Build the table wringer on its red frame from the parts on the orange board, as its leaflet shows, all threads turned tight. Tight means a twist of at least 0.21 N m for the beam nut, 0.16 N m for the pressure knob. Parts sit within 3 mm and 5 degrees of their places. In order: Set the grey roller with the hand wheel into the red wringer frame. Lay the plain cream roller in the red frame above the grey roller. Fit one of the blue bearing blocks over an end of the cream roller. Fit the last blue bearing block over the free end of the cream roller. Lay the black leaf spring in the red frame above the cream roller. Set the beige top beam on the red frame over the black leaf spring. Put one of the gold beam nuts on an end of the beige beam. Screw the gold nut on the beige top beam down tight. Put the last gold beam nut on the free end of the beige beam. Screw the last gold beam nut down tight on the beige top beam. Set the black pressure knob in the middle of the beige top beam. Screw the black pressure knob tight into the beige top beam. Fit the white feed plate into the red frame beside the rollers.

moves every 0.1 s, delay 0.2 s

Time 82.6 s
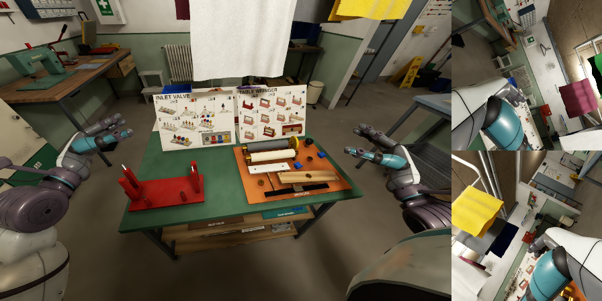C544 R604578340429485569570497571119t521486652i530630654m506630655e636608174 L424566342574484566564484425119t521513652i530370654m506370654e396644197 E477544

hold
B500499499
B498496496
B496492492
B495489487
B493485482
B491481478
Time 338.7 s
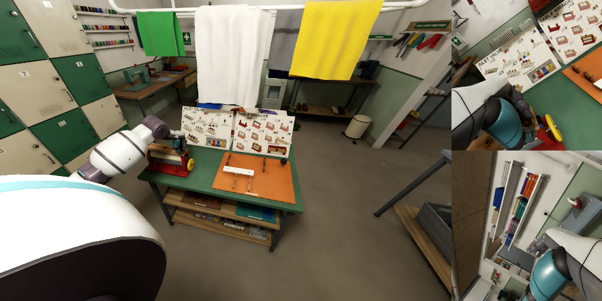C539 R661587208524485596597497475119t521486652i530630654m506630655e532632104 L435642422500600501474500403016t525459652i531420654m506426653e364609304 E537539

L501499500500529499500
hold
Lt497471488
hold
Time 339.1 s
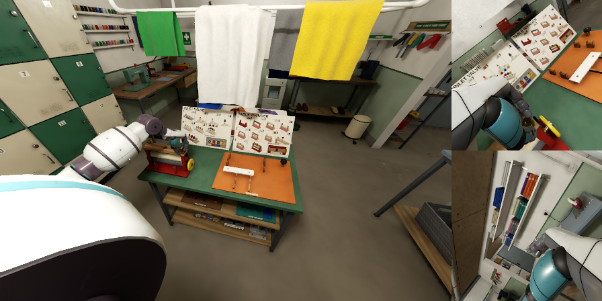C539 R661587208524485596597497475119t521486652i530630654m506630655e532632104 L435642422500600501442501418016t526459652i531421654m506426654e361603305 E537539

L501499500500501500500
L501499500500508500500t496471488
L501499500499517501500
L501499500499515500500
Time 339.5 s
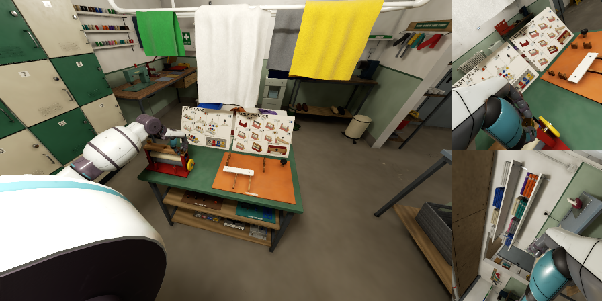C539 R661587208525485596597497475119t521486652i530630654m506630655e532632104 L435642422500600501441501419016t526459652i531421654m506426654e361603305 E537539

L500499501500507500500t495472488m501510495
L500499501500502500500
hold
Lt493472488
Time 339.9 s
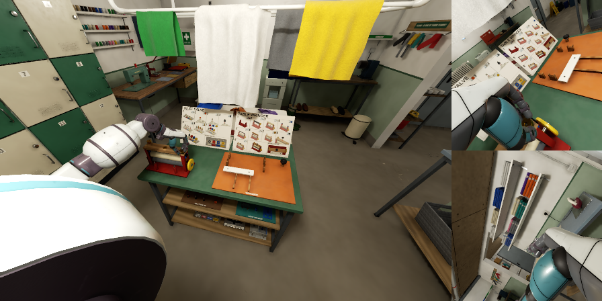C539 R661587208524485596597497475119t521486652i530630654m506630655e532632104 L435642421500600501429501430015t526459652i531422654m505425654e361601307 E537539

L500499501500508500500
L500499501500517500500
L500499501500516500500
hold
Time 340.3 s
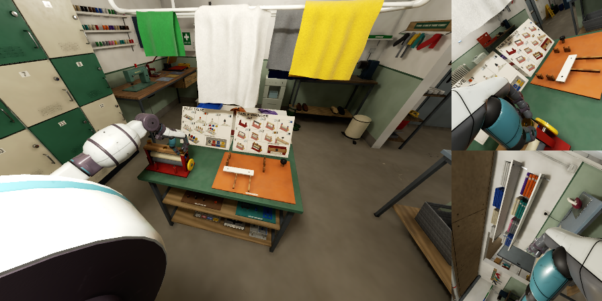C539 R661587209525485596597497475119t521486652i530630654m506630655e532632104 L435642422500600501424501435015t526459652i531423654m505425654e361600308 E537539

hold
Lt491472489
L500499501499501501500
L500499501499512501500
L500499501500525501500
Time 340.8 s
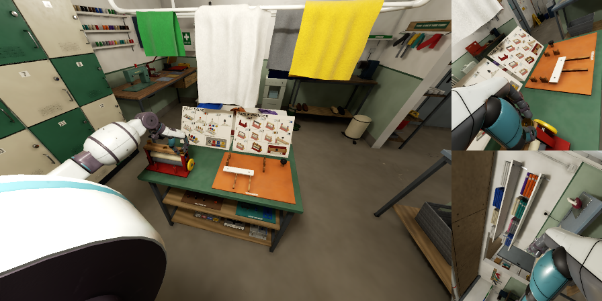C539 R661587209525485596597497475119t521486652i530630654m506630655e532632104 L435642422500600501418501443015t526459652i531423654m505425654e361599310 E537539

L500499501500523500500
L500499501500512500500t490472488m502511495
Lt490471488i499514495
hold
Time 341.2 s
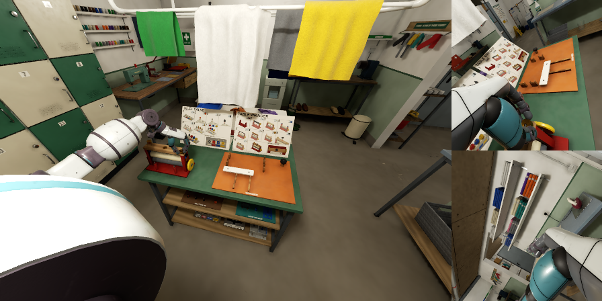C539 R661587209525485596597497475119t521486652i530630654m506630655e532633105 L435642421500600500407500464015t526459653i531425653m505424654e363596314 E537539

hold
L499499504500502500500
L499499504500505501500
L498499504500506501500t489472488i499511496m501514495
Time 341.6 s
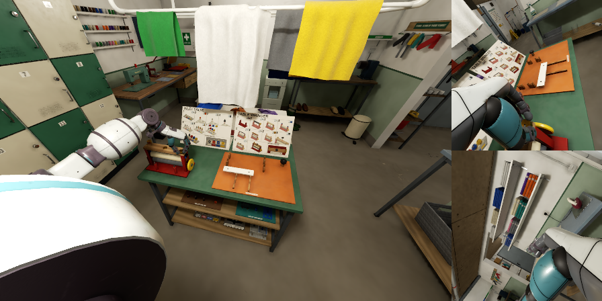C539 R661587209525485596597497475119t521486652i530630654m506630655e532632105 L435642421500600500406501467014t525459652i531427652m506422654e363596315 E537539

L498499504500506501500
L499499504500505500500
L499500503500504500500
L500500503500503501500
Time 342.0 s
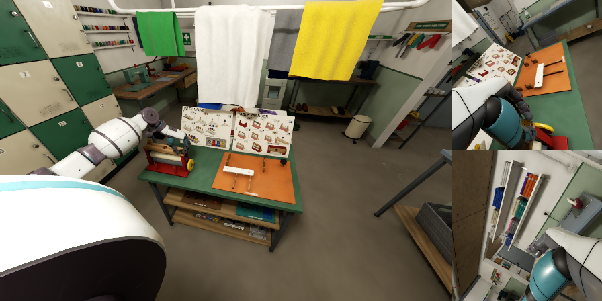C539 R661587209525485596597497475119t521486652i530630654m506630655e532632105 L435642421500600501404500473015t524459652i531426653m506422655e364595317 E537539

L500500503499502501500
hold
L500500503500501500500
hold
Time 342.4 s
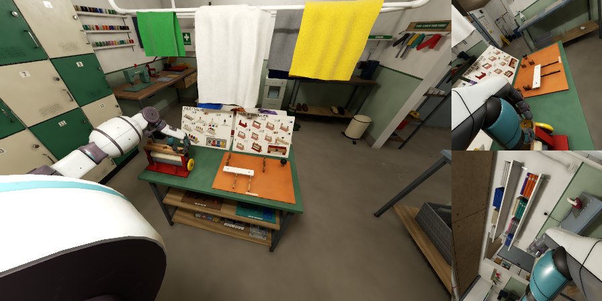C539 R661587209525485596597497475119t521486652i530630654m506630655e532632105 L435642421500600500403500477016t520460652i531425653m506422655e364595318 E537539

Lt495471488i498514495m501514493
hold
L500500503500506501500
L500500503500513501500
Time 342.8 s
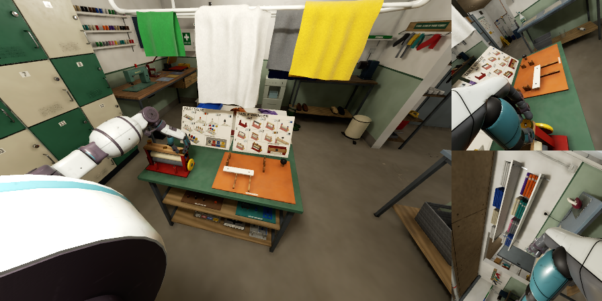C539 R661587209525485596597497475119t521486652i530630654m506630655e532632105 L435642421501600500402501478016t520460652i531425653m506423655e364595318 E537539

L500500503500515500500
L500500503500513500500
L500500502500509501500
hold
